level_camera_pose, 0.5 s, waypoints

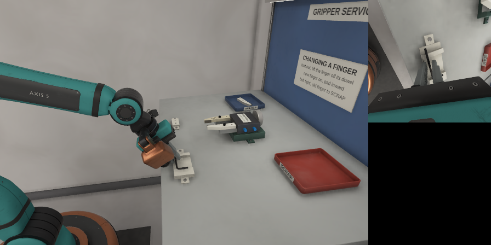R -56 407 522, 49 87 8, 86 -50 13, 13. Base. Camera 1291, -3 47 88, 100 6 0
R486602381549587508586450513013 B500500500

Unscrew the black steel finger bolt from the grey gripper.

R486602381549587508586450513000
